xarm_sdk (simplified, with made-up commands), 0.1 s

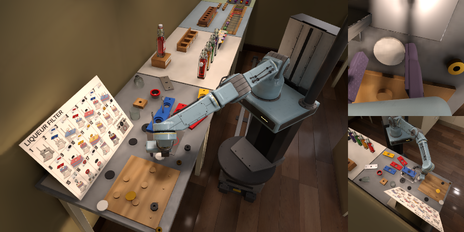R 741 84 870, -10 -20 -98, -89 45 0, 51. Base. Camera 1024 636 1689, -37 -62 -69, -87 50 1
arm.set_servo_cartesian([741.0, 84.0, 870.4, -179.8, -12.7, -116.6])
arm.set_gripper_position(606)
base.move(0.0, 0.0, 0.0)

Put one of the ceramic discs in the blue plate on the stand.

arm.set_servo_cartesian([740.3, 83.4, 867.5, -179.8, -12.6, -116.4])
base.move(-0.2, -0.1, 0.0)
